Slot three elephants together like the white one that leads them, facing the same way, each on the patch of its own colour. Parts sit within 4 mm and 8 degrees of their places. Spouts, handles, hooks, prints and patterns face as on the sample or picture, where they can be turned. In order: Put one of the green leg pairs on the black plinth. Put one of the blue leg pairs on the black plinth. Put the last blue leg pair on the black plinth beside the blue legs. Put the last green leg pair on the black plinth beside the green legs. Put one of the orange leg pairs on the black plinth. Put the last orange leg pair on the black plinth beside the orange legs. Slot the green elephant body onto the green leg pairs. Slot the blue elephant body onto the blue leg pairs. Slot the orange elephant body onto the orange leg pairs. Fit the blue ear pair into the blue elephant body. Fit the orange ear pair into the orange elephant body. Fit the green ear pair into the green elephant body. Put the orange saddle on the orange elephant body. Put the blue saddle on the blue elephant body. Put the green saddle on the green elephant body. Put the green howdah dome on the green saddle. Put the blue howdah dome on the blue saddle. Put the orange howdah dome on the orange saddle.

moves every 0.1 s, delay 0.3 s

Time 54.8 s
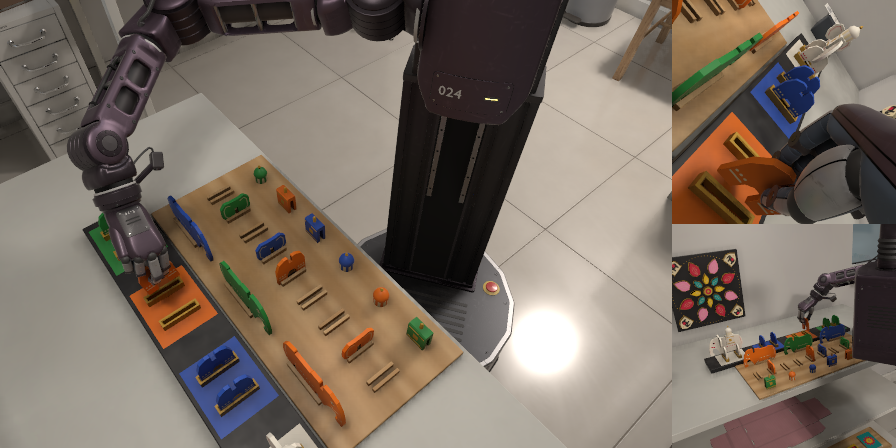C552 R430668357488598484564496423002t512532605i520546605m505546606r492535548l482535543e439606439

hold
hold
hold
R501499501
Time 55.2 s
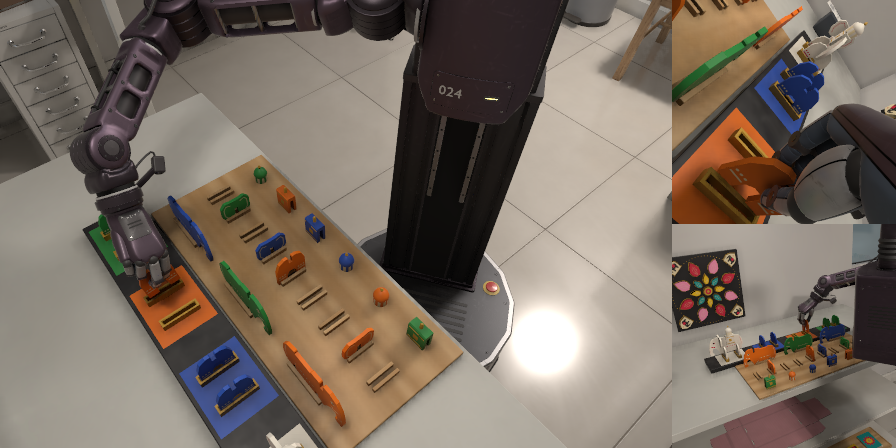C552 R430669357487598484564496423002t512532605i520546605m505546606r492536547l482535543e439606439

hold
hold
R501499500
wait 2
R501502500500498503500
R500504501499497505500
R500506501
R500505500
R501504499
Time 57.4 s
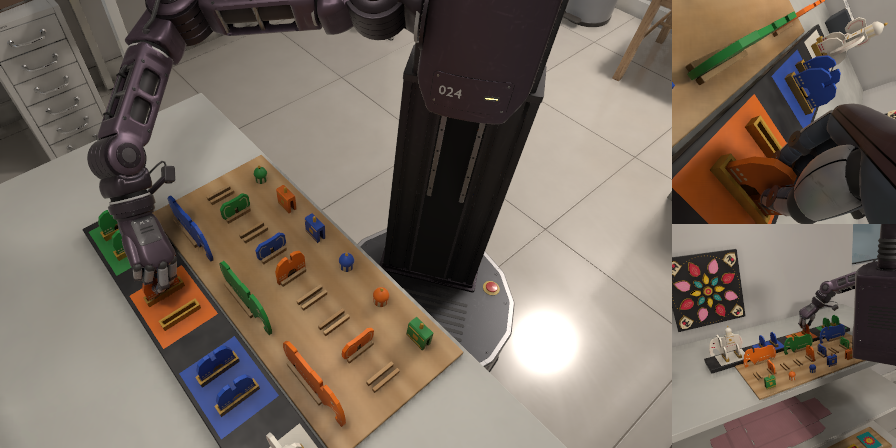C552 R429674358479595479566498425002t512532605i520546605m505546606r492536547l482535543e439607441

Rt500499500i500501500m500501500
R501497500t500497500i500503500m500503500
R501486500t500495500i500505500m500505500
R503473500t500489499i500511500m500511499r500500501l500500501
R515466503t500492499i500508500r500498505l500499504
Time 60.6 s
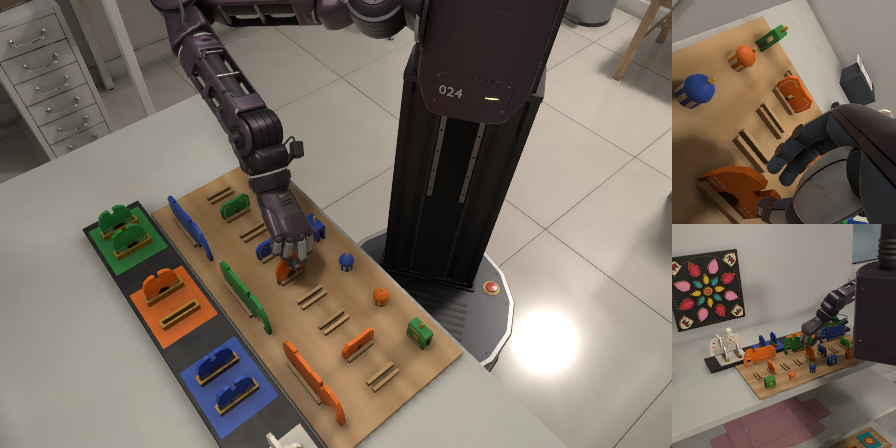C552 R481673368482596481565497424015t512526605i520554605m506553605r492534555l482533550e439606445

Rt500506500i500495500m500494500
Rt500501500i500495500m500498500
Ri500495500m499500499
Rt501505499i500498500m499497499
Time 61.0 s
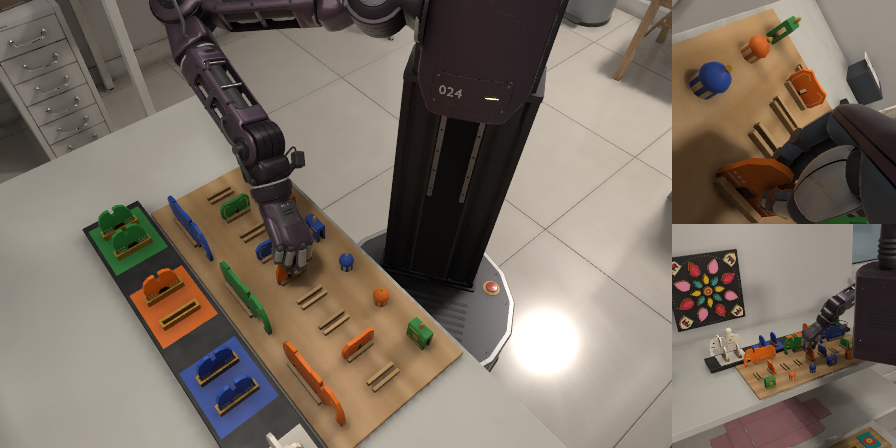C552 R481676368482596481565497424004t512531605i520548605m506547606r492534555l482533550e439608444

Rt501511497i499499499m499495498r500500499
R501499499t501515495i498497498m500493497r500500497l500500498
R500491499i498496498l501500498
R500481499t501512496i499495498l501500498
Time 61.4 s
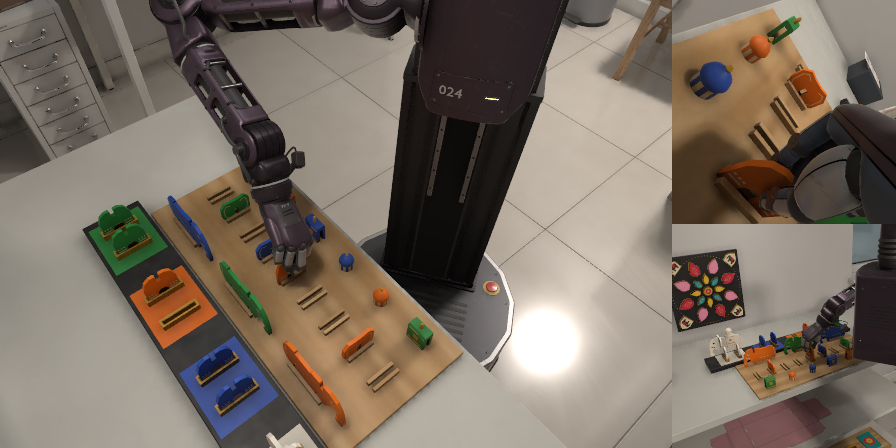C552 R481676368482596481565497424003t512531605i520547606m505546606r492534555l482533550e439608444

R497468498r500500498l501500498
R493460496501501499500r500500498l500500498
R483457491
R474461486501500499500m499492496r500500498l500500498
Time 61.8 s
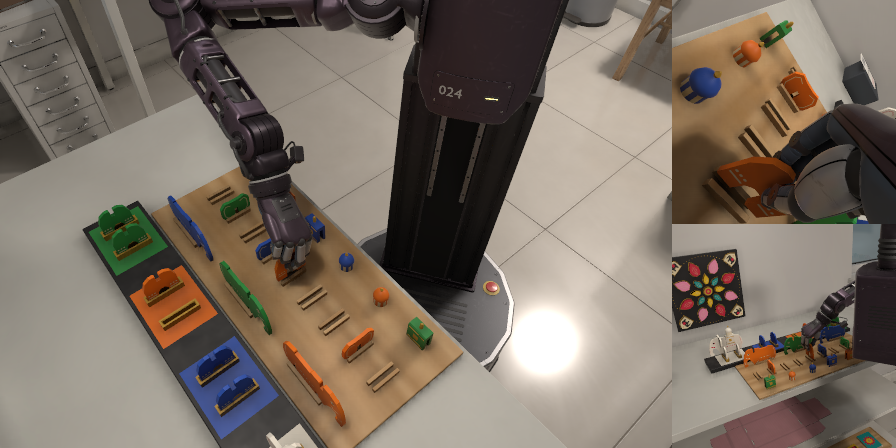C552 R480670368482596481565497424002t512533605i520547605m506546606r492534552l483533547e439605446

R463472481501500499500
R458484478501500498500r500500498l500501498
R454495476
R453502476501500499500
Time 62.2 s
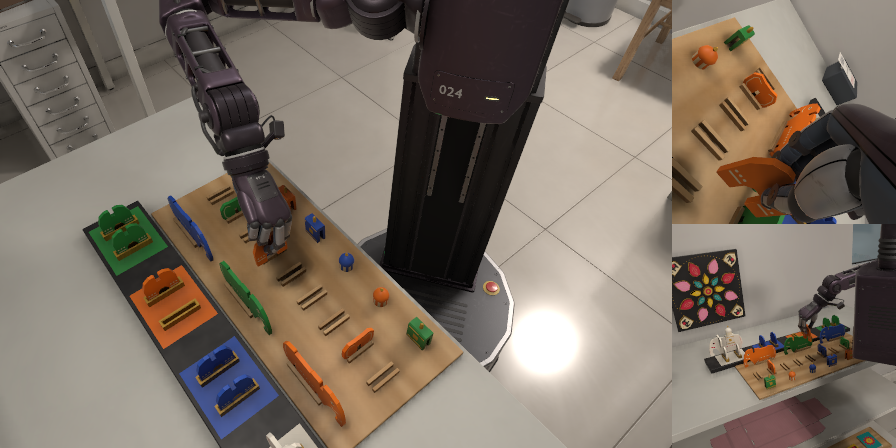C552 R471655363483597482565497424002t512532605i520547605m506546606r492534550l482533545e440600448

R453509477r499501499l500501499
R455514478501500499500
R461521481
R469527484
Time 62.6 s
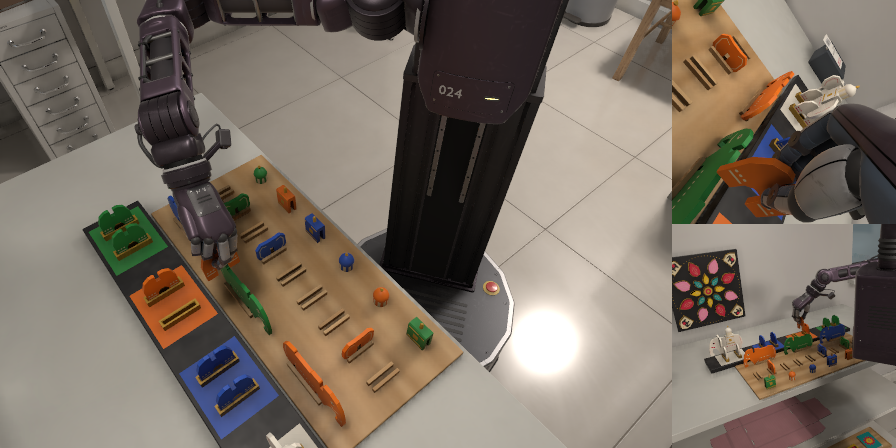C552 R452655354486598483564497424002t512532605i520547605m506546606r492534548l482534544e439604442

R480528489r500501499l500501500
R490524495500500500500
R497514499
hold
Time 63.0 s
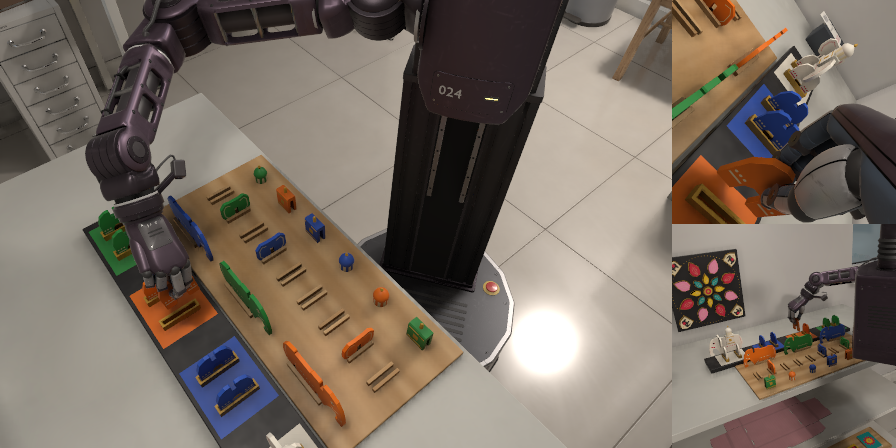C552 R439665347487598484565496424002t512532605i520547605m506546606r491535548l482535543e439610434

hold
hold
hold
hold
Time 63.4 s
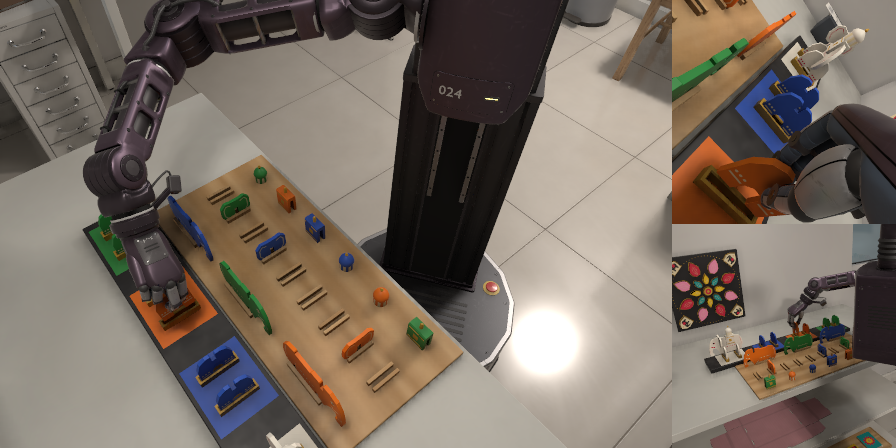C552 R438669347487598484565496424002t512532605i520547605m506546606r491535547l482535543e439611433

R502499500
R502498500
hold
R501499500
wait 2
R500502501499499501500
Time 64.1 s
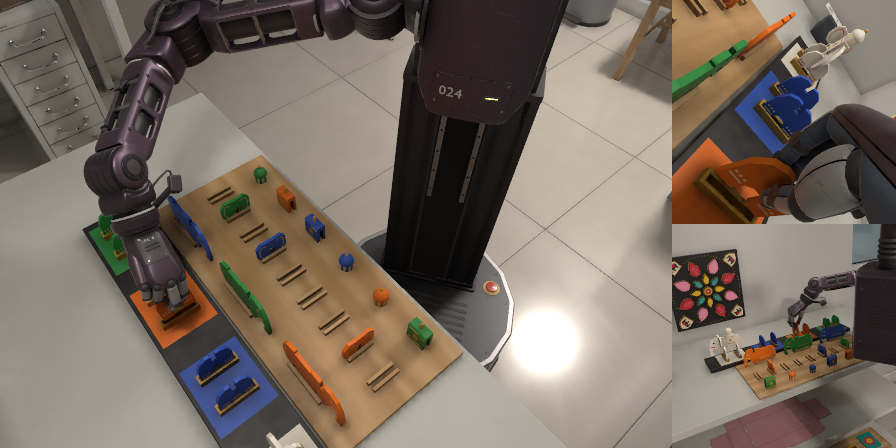C552 R438668347487598484564496424002t512532605i520547605m506546606r491535547l482535543e439611433

R500505502497498501500
R500506502
R500506501
R500504500499500501500
R500503499499500502500
R502503501497500504500
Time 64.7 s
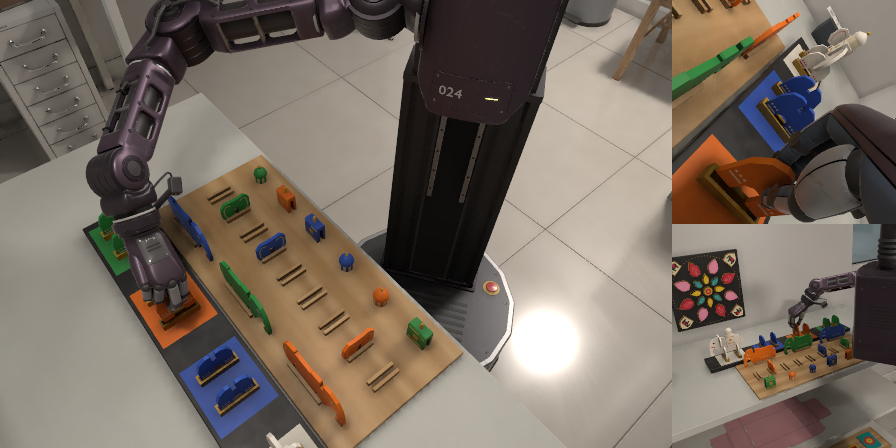C552 R438670347487597481566495425002t512532605i520547605m506546606r491535547l482535543e439612434

R504503502496500506500
R504504503496500505500t501511497i499496499m498491496r500501500
R503504501
R501505500500500500500
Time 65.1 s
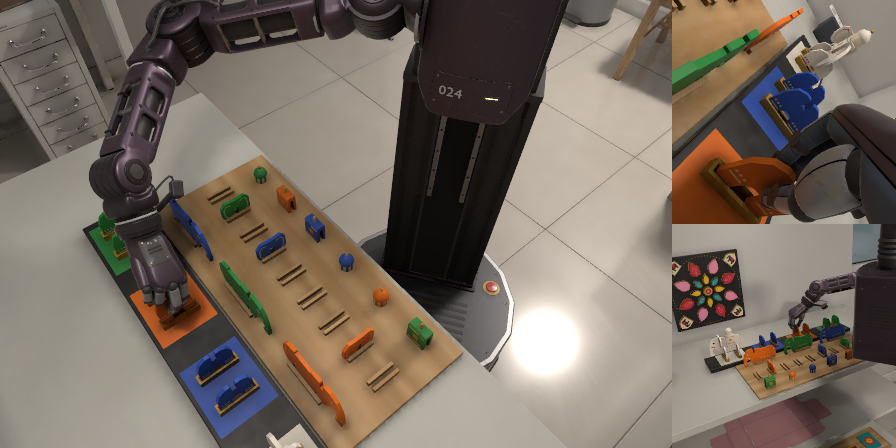C552 R438672347483596479566495425002t512532605i520547605m506546606r491535547l482535543e439612435

R500504499501500498500
hold
hold
hold
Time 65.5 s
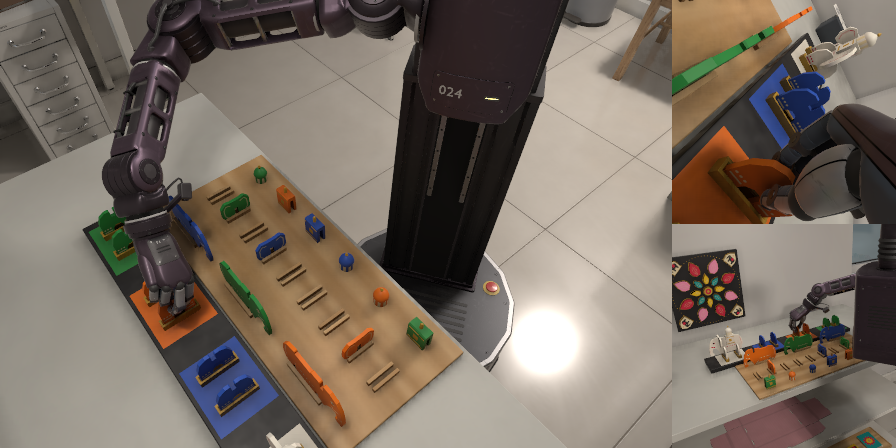C552 R438674348481595477566495425002t512532606i520546606m504545606r491536547l482535543e439612435

Rt501506498i500498499m500496498
Rt501500500i500499500m500499500
Rt500498500i500502500m500502500
R501497500t500496500i500505500m500504500
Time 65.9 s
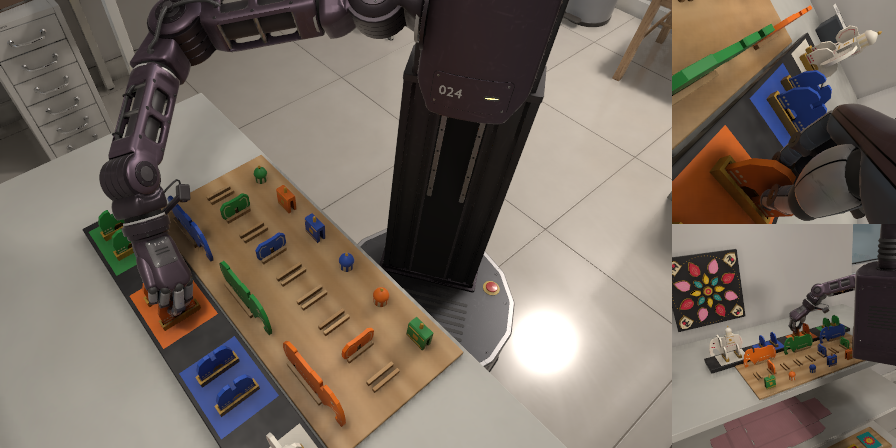C552 R438674347482596477566494425002t512531606i520546605m504545606r491536547l482535543e439612435

R501485500t500490499i500511500m500511499r500500501l500500501
R502473500500502500500t500490499i500510500m500511499r500500503l501498503
R504473501500507498500t500494499i500506500m501507500r500498505l500499503
R505481502500514497500m501503500r500499503l500498504
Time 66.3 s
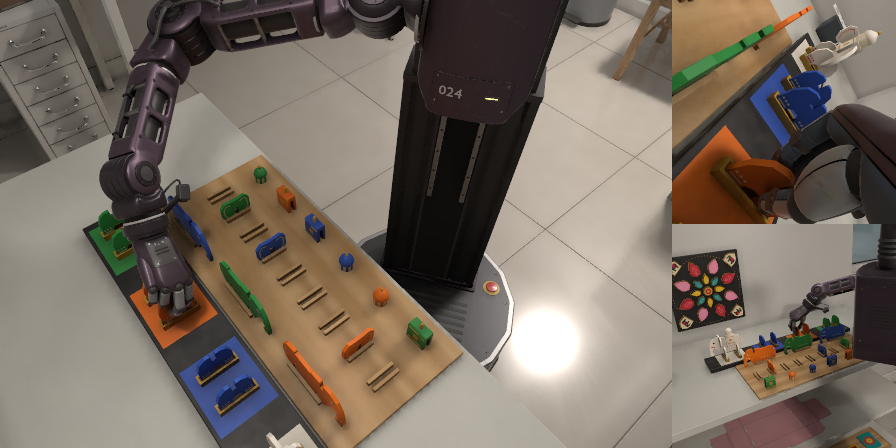C552 R438672347482596477566495425013t512526606i520552605m504551606r491536548l482535543e439612435

R508489502500518495500r500498503l500499503
R510492503500519495500r500499503
R511494503500519495500l501500501
R511495504500519495500t500501500r500500502l501500501
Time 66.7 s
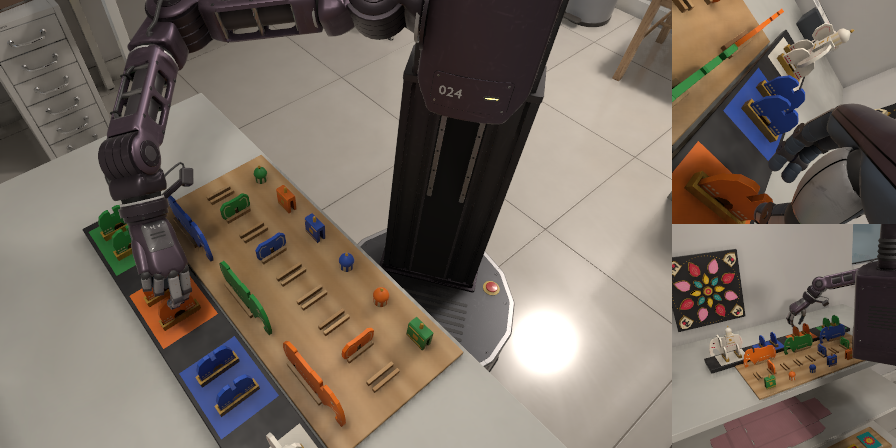C552 R439664348482596480553492416025t512520605i520558605m505558605r492534552l482533548e439608439

R512497503499519494500l500500501
R512498504499520494500l500500501
R511498503500520494500
R511498503500520495500
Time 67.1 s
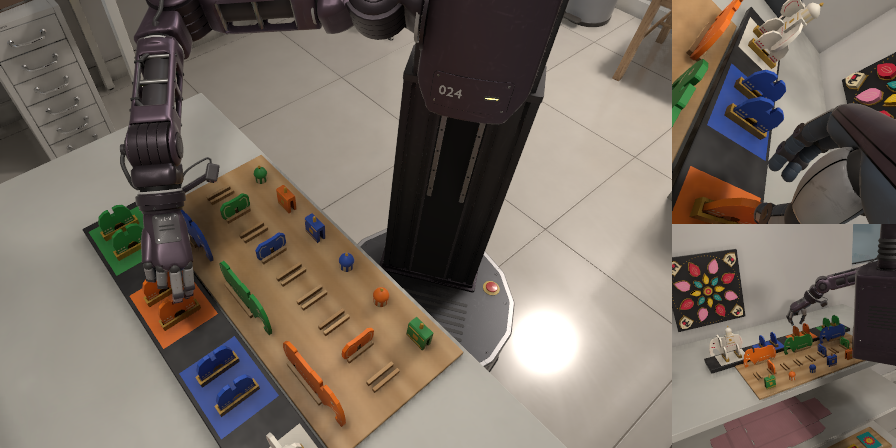C552 R443662350484597484530489405025t512521605i520558605m505558605r492534555l482533549e439605442

R511498503500520495500
R511498503500519495500
R511498503500519495500
R511499504500519495500
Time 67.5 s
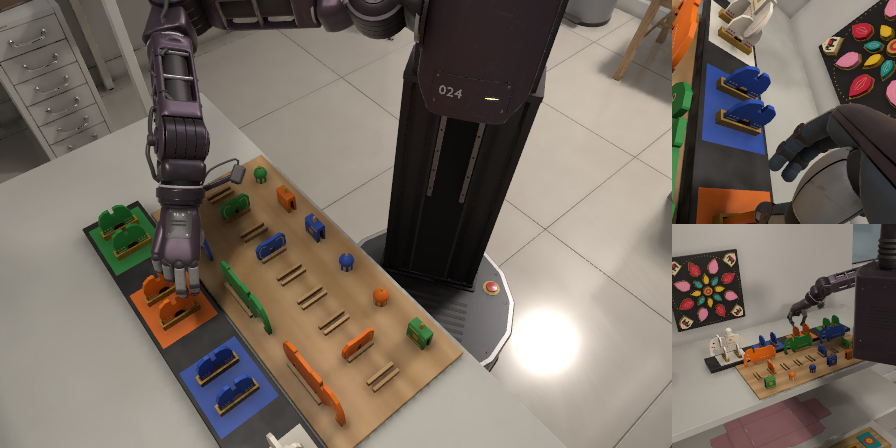C552 R448662351487598488503488401024t512521605i520558605m505558605r492534555l482533550e439605443

R511499504499519494500
R510498503499520494500
R510498503499520495500e499501492
R511499503500519495500e499503492
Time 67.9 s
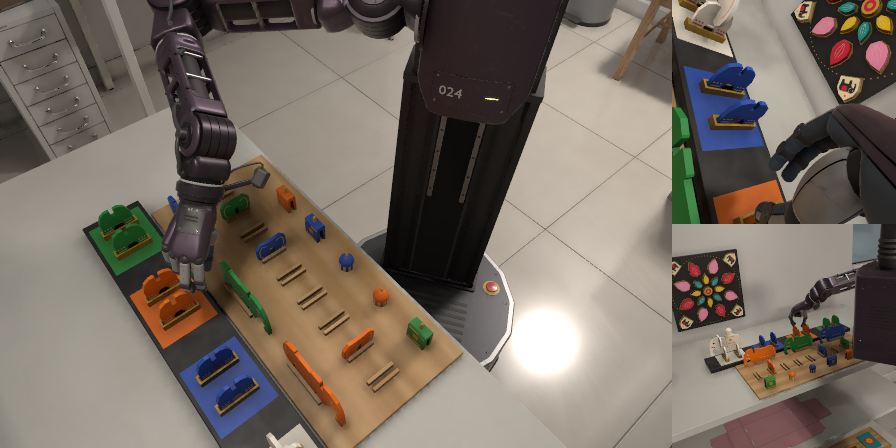C552 R452661353492599490477488403024t512521605i520558605m505558605r492534555l482533550e439606442

R512500504500519495500e500505489
R512501504500519495500
R511501504500519495500
R511502504500519495500
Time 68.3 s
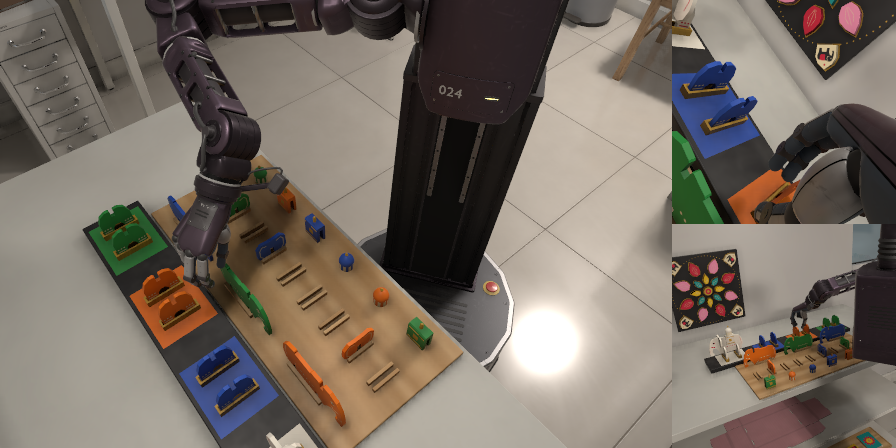C552 R456661354496600491451491413024t512521605i520558605m505558605r492534555l482533550e439608439

R510505503500517495500
R509506502500515496500e500501486
R505506501500512497500e499490485
R502503501500507498500
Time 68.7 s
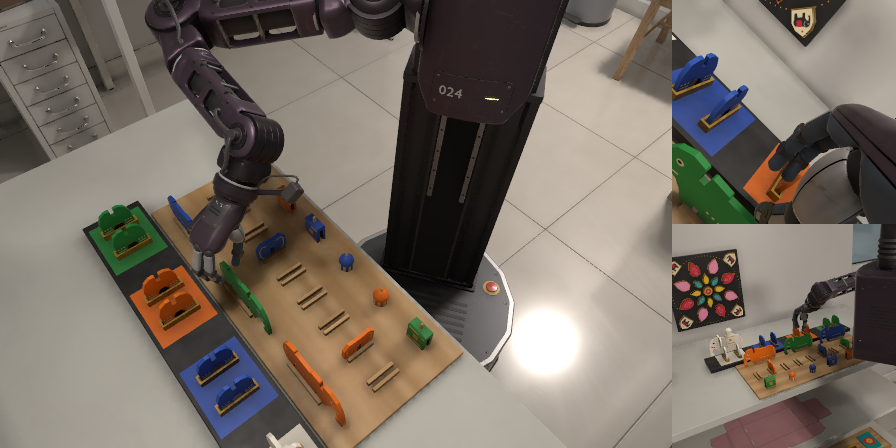C552 R460662356501600491431494428024t512521605i520558605m505558605r492534555l482533550e439611434

hold
hold
R501499500
R501500500t500504500i500496500m500496500
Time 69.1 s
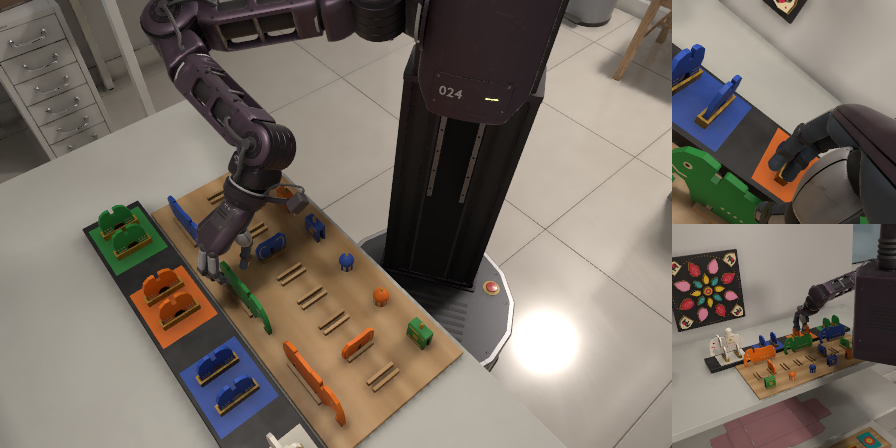C552 R461664356503600491423497437024t512521605i520558605m505558605r492534555l482533550e439609430

R501508500500500501500t500505500i500494500m500495500
R501518500t500505500i500494500m500495500
R501523500501500501500t500505500i500494500m500495500
R501522500t500505500i500494500m500495500
R501516500t500505500i500494500m500495500
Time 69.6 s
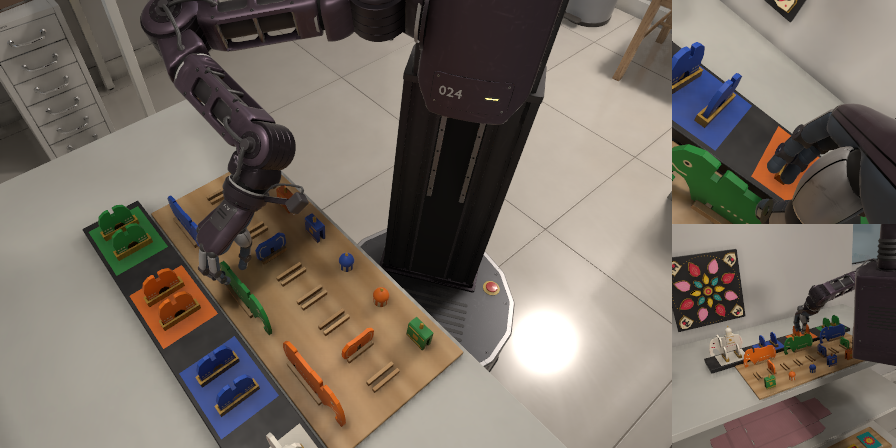C552 R461666356503600491423496437016t512525605i520553606m505554605r492534555l482533550e439610430

R501510500t500505500i500494500m500495500
R501505500i500494500m500495500
Rt500500499i499498499m500494500
Rt501506498i499495498m500499499
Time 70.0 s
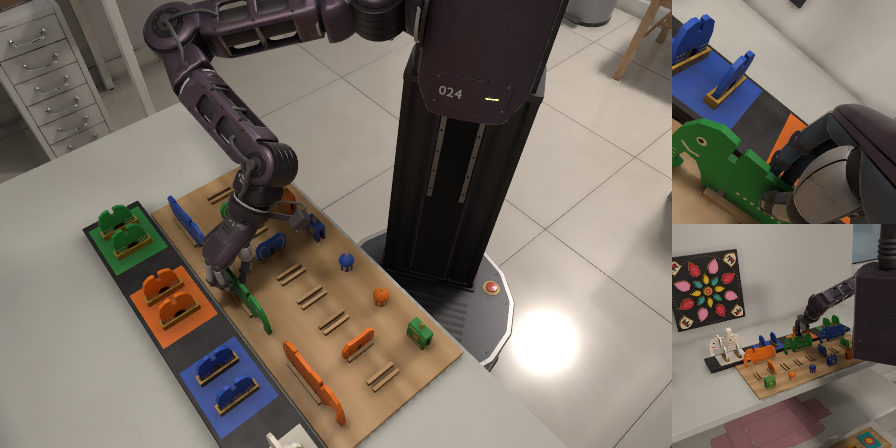C552 R461673356502600492423497436005t512530605i520547606m505548606r492534555l482533550e440613429

Rt501512496i499495498m500498498r500500499l500500499
Rt502518494i499495498m500497497r500500497l501500498
hold
R500492501t502515495l501500498
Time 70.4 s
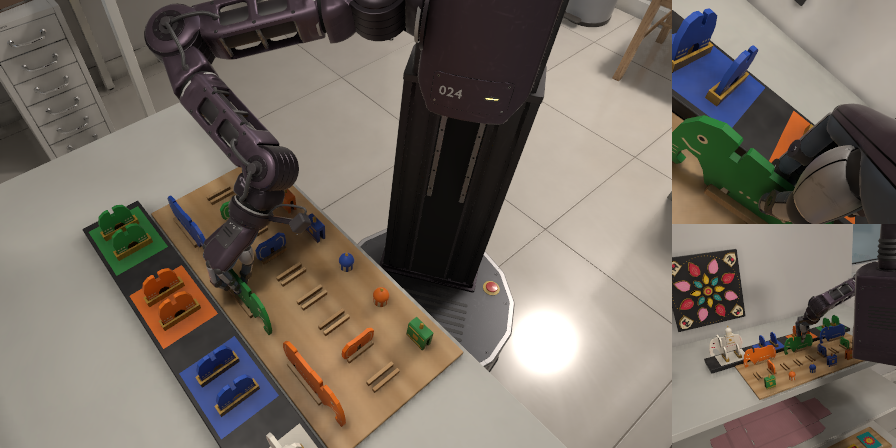C552 R461674356502600492423497437003t512529605i520543606m505545605r492534555l482533550e440613428

R500480501r500500498l500500498
R495465503
R490455506i499496498r500500498l500500498
R479454512
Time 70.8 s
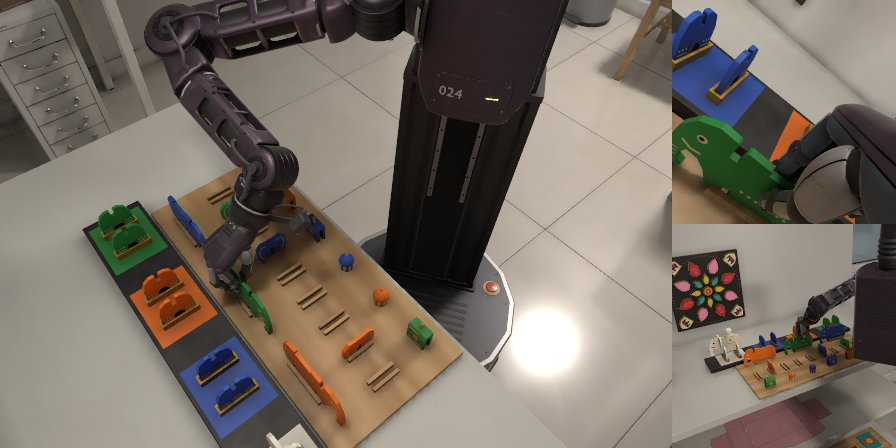C552 R461673357502600492423497437002t512530605i520543606m506544605r492534552l483533547e439612429

R468458518t504515495r500500498l500501498
R458469523
R452478526
R450488527i499497499r500501499l500501499
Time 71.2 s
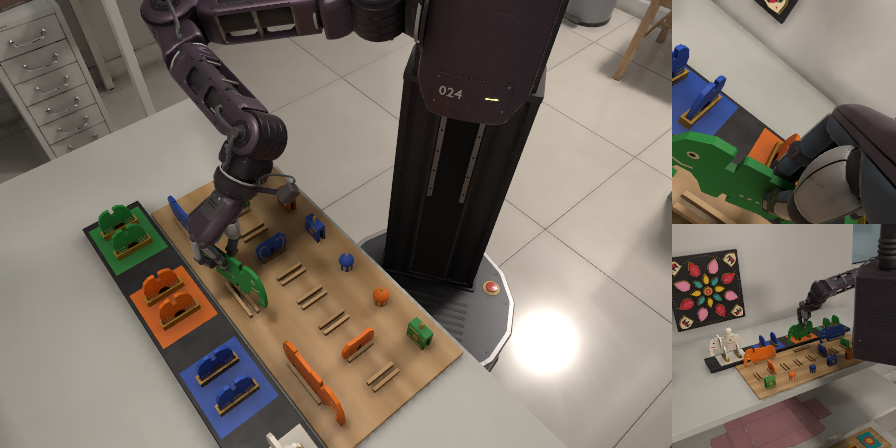C552 R455656360502600492423497437002t511530605i520542605m506546605r492533550l482533545e438604439

R449494527
R449498528e511489534
R448500529t504515495i499496498m499495498r500501499l500501499e511492529
R450503527e509494522
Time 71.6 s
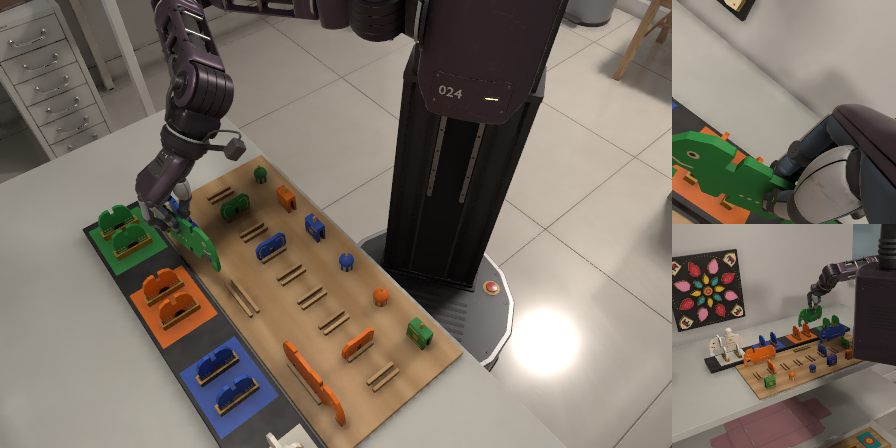C552 R436649370503600492423497436002t511530605i520542606m506546605r492534549l482534544e442596456

R453507525e506497514
R464513519
R477517512t505515495r499501499
R491514505
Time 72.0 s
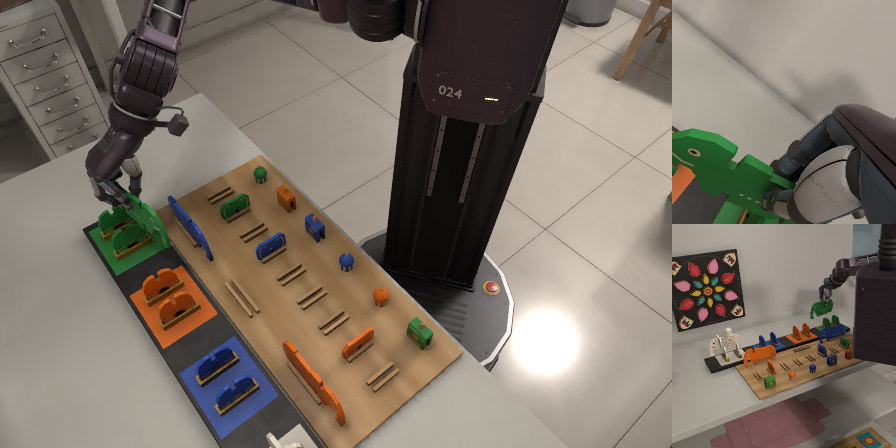C552 R415649380503600492423497436002t511530605i520543606m505546605r492535548l482535543e445594465

hold
R501501499
hold
hold
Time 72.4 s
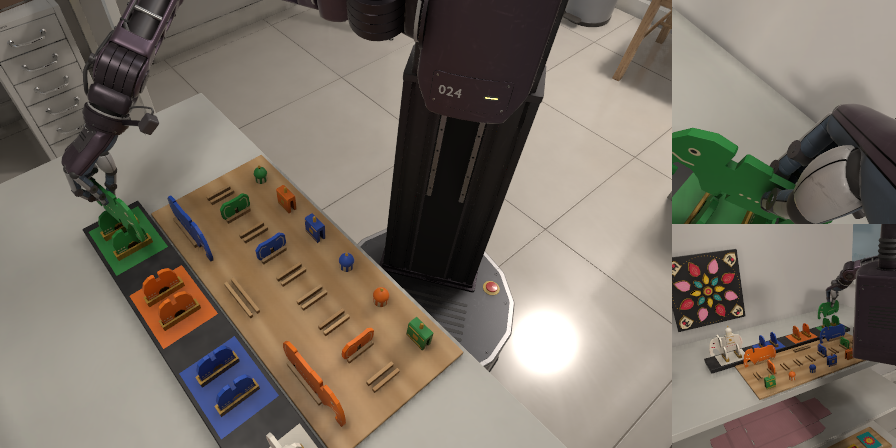C552 R407655385502600492423497436002t512530605i521543606m505546605r491536547l481536543e445594465

hold
hold
hold
R501500499
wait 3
R501500499500504499500
R500501499501509498500
R500501499502512497500
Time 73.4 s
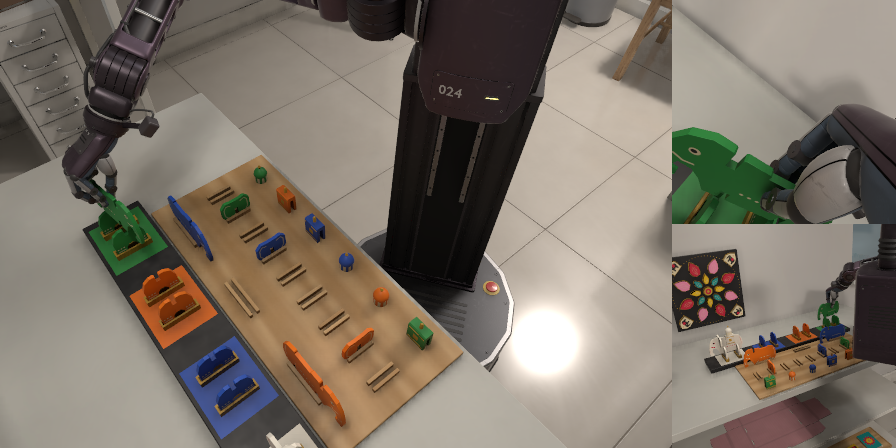C552 R407655385502600492423496437002t512530605i521543606m505546605r491536547l481536543e445594465

R500501499502511497500
R501502499501507498500
R501503499501503499500
R501504500
